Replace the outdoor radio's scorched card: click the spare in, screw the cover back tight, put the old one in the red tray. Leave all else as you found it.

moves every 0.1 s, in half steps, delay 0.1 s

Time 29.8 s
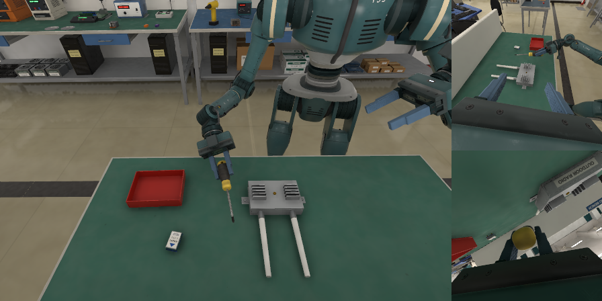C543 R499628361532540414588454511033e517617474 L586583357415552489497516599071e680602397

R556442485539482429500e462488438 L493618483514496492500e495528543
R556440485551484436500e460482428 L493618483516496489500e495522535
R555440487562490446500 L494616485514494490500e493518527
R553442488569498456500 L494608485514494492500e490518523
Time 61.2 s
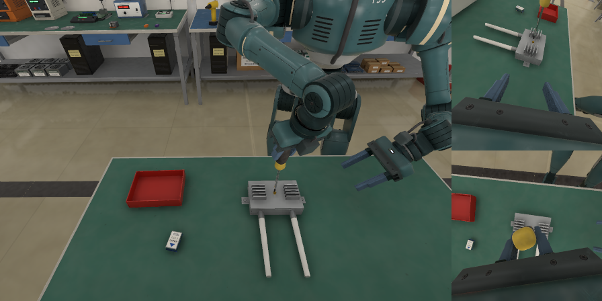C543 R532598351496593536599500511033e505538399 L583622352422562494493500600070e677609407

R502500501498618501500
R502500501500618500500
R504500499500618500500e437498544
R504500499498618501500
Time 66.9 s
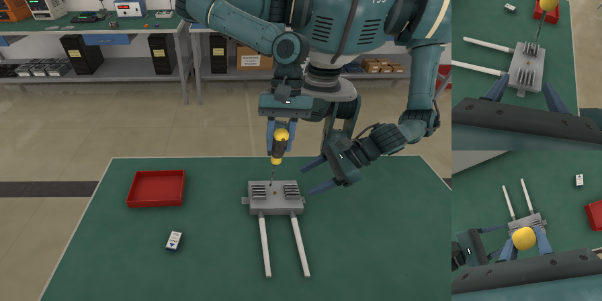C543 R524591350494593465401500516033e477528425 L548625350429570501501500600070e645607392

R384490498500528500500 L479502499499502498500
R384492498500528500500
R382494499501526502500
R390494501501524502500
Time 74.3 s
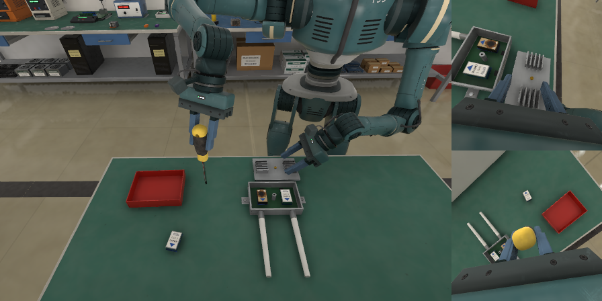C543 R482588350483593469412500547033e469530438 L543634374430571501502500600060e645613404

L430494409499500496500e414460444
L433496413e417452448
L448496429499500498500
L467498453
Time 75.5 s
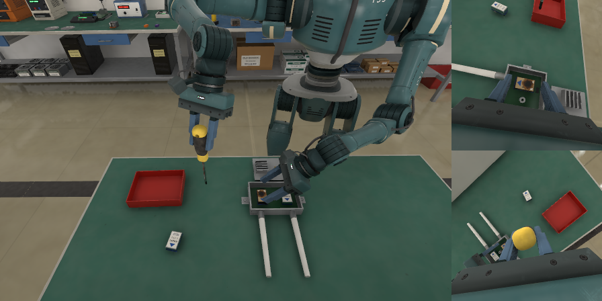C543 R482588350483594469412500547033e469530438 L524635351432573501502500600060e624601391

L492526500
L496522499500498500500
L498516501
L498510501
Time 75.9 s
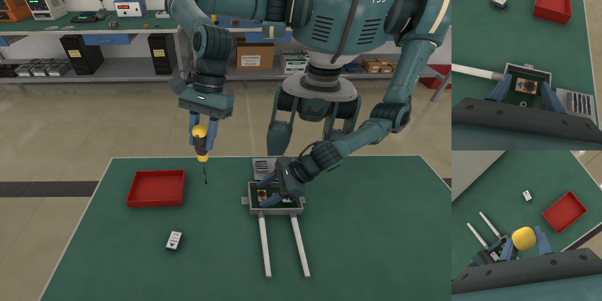C543 R482588350483594469412500547033e469530438 L523640350432574501501500600060e622601392

hold
L500500500
L502500499500500500460
L502500499500500500460
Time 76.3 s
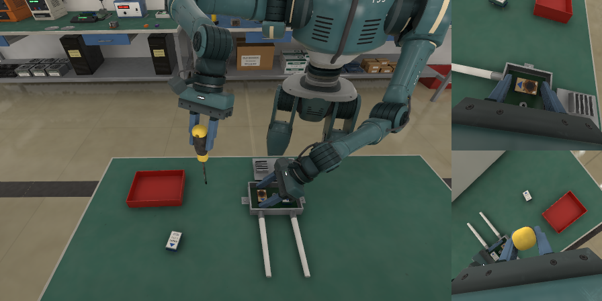C543 R482588350483594469412500547033e469530438 L522641350432574501501500600057e622601392

L500500500500500500460
L500500500500500500460
L499500498500500500490
L499500498500500500490
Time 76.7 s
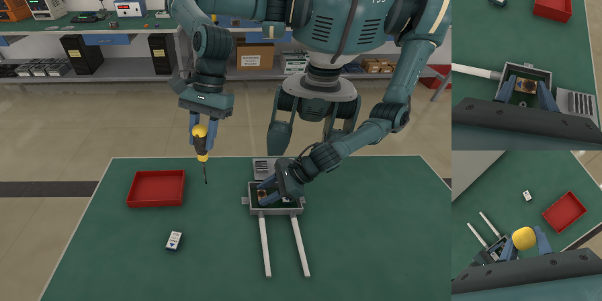C543 R482588350483593469412500547033e469530438 L523641351432574501501500600045e622601392

L499500498500500500490
L499496498
L499492498
L499486498
L499478498
L499466498
L499454498
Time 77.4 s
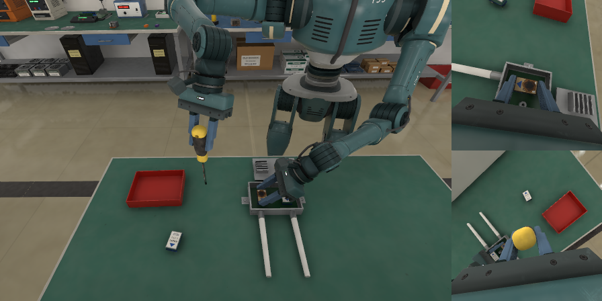C543 R482588350483594469412500547033e469530438 L522639351433574501501500600045e623600391

L502472499
L500482500
L500490500
L500496500
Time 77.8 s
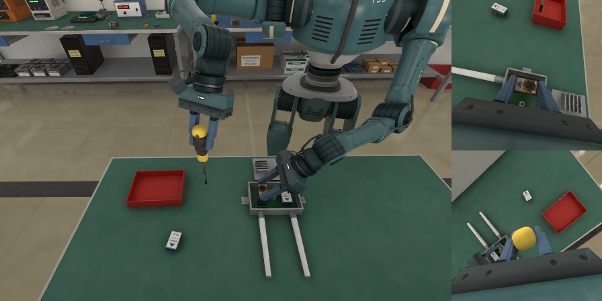C543 R482588350483594469412500547033e469530438 L523633351432574501501500600045e623600390

hold
hold
L500484500
L500468500e498498499
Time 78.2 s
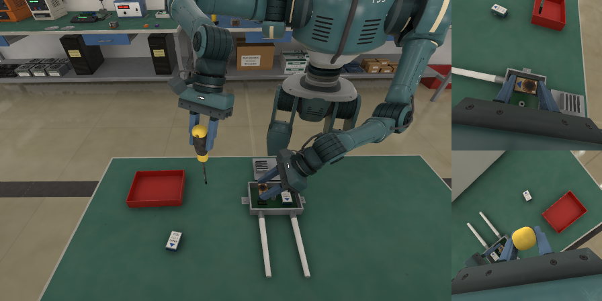C543 R482588350483594469412500547033e469530438 L522632351432574501501500600045e623600390

L500462500
L500464500
L500478500
L500494500
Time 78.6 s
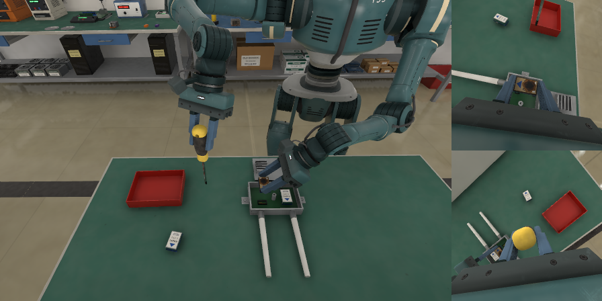C543 R482588350483594469412500547033e469530438 L522625350432574501501500600045e623599389

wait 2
B501499498
B503495493
B507490486
L498500501 B510484479
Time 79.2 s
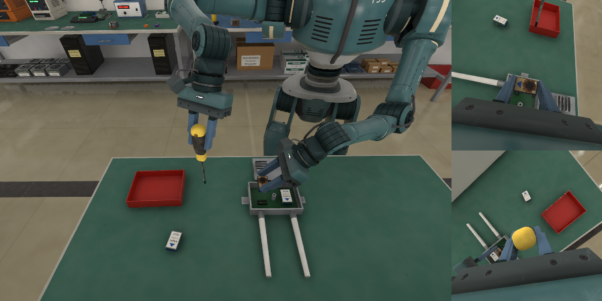C543 R479588351482593469413499549033e466530440 L520624351432573502503500600045e619599388

B513479472
B516474465
B519471460
B520468456
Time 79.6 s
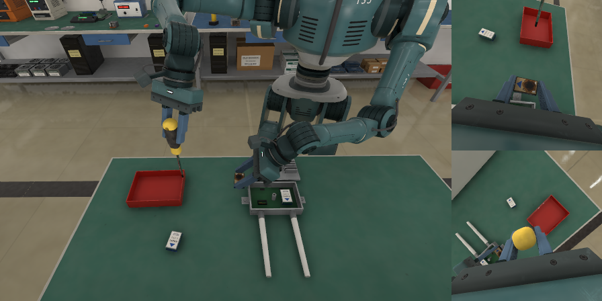C543 R458588360480593471417500556033e452530450 L498624356433574508512500599045e598599383

B521466453
B522464450
B523463449
B523462449
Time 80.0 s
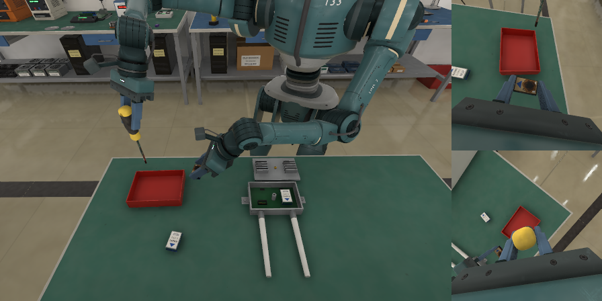C543 R426588377476593474427500568033e434530468 L466624367435574518526500596045e568598379

B523463451
B522466453
B520469456
B517471461
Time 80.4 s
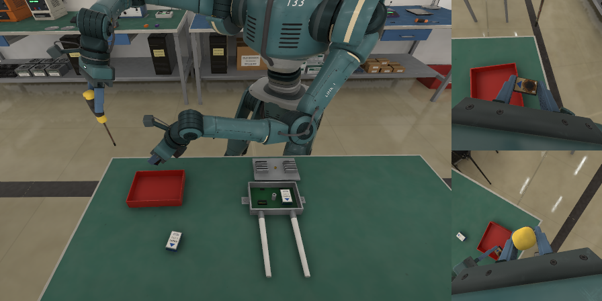C543 R397588399472594478437500578033e419530488 L435625384438574528540500591045e539598380

B515475467
B513480473
B510486479
B506491487
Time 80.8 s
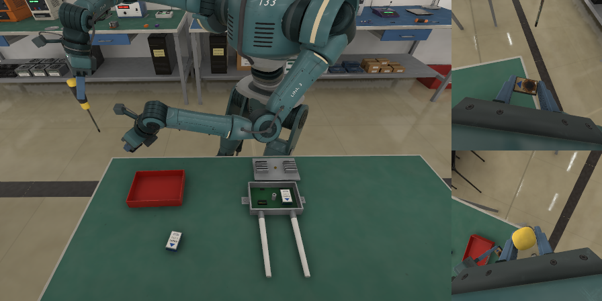C543 R380588416470594481445500584033e411530500 L416625397441574533549500587045e521598383

B503496494
hold
hold
hold
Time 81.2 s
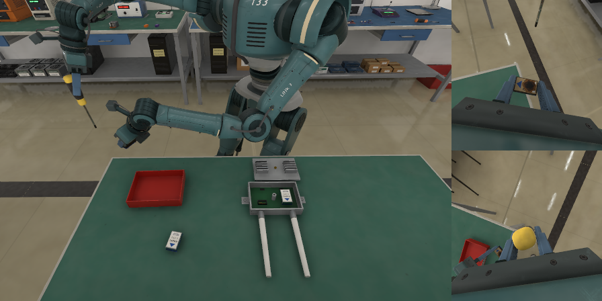C543 R378588419470594481447500585033e410530502 L413624399442574534551500586045e519599383

hold
L512502484500504500500
L528504465500508500500
L548508441502512501500
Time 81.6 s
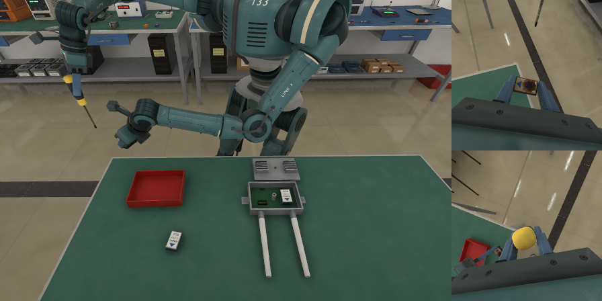C543 R378588419470594481447500585033e410530502 L415625397443574535552500585045e521599381

L562512423502516501500
L571514410502518501500e552506455
L573514410502520501500
L571516412501520502500
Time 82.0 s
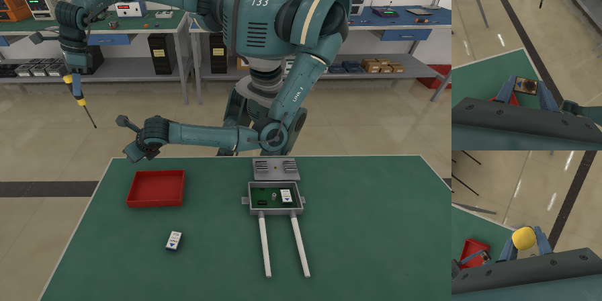C543 R378588419470594481447500585033e410530502 L427627382446573542560499580045e530600373

L567514418501518502500
L553510434501514502500
L534506456502508501500
L515504479500504500500
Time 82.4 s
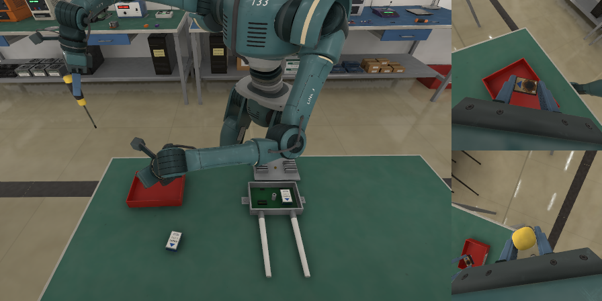C543 R378588419470594481447500585033e410530502 L442630364451571550571500571045e539598364

hold
hold
L499508502
L499518504
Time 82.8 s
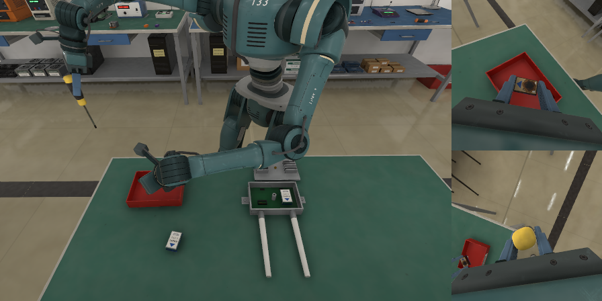C543 R378588419470594481447500585033e410530502 L443630362451571550572500570045e539598363

L497532505
L495540505502500499500e490510517
L495538505
L495532505
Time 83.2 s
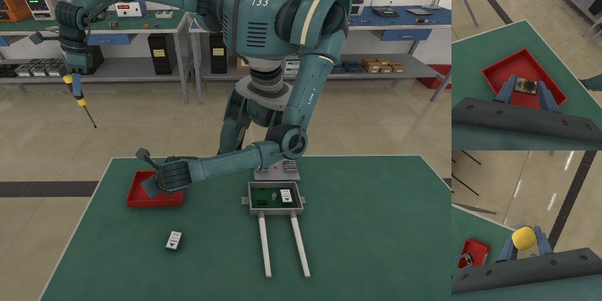C543 R378588419470594481447500585033e410530502 L442638363452571551572499570045e538600366

L499522502
L501512502500500500515
L500504500
hold
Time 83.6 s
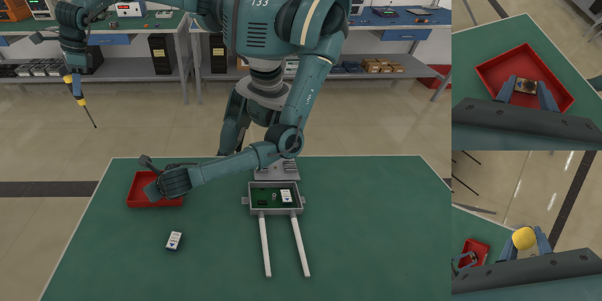C543 R378588419470594481447500585033e410530502 L442642364451571551572499570049e537600367

hold
hold
hold
L500488500
L501476498
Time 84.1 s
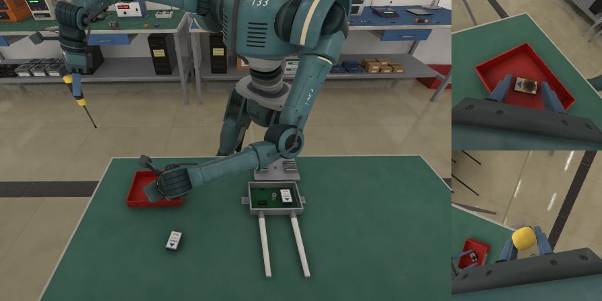C543 R378588419470594481447500585033e410530502 L442642364451571551572499570060e537600367

L507466486499494498503
L514462469499488498500
L525470448498480501500
L536484426498474501500
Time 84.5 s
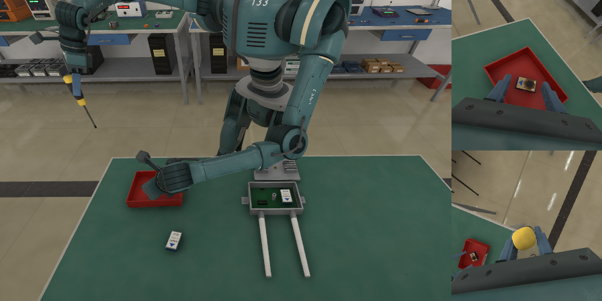C543 R378588419470594481447500585033e410530502 L444634359449571548567499574063e542599363

L541496416499470498500
L544498409499466498500e544502488
L544500409498466499500e541502491
L544500409498466499500e539498490
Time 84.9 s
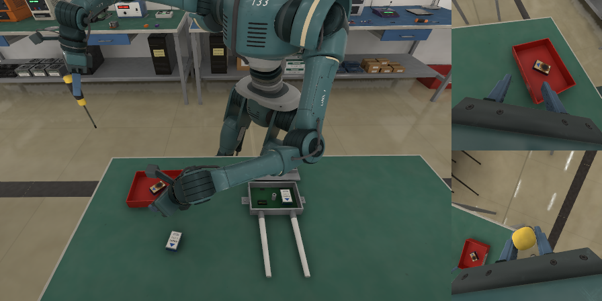C543 R378588419470594481447500585033e410530502 L453633340440572533548499588063e552599360

L541498414499468498500e534496487
L540500419499470498500e530496488
L532500435498478499500e523496492
L522500459498486501500
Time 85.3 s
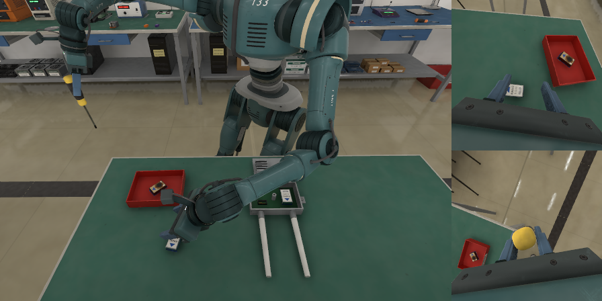C543 R378588419470594481447500585033e410530502 L462633322434573518526499597063e559599357

L509500481500492500500
hold
hold
hold
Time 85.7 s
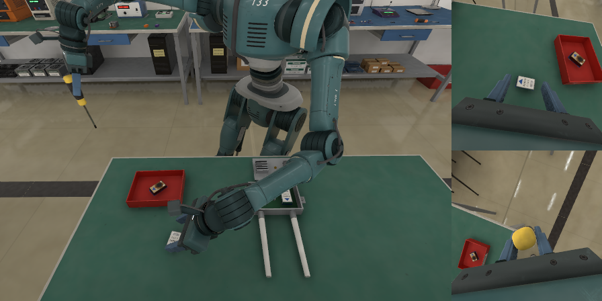C543 R378588419470594481447500585033e410530502 L464632318434573515521500598063e559598357

L497508503
L491518505
L485528506
L481534507
L487534506
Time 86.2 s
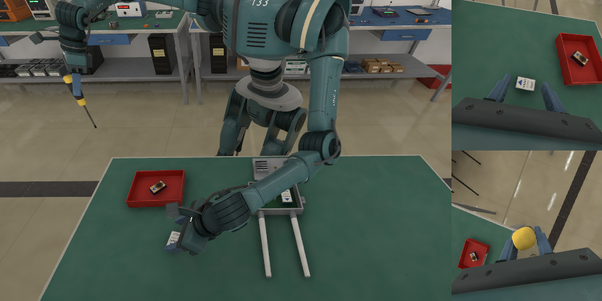C543 R378588419470594481447500585033e410530502 L462637319434573515521500598063e557599359

L493528504
L498518501
L500510500
L500504500
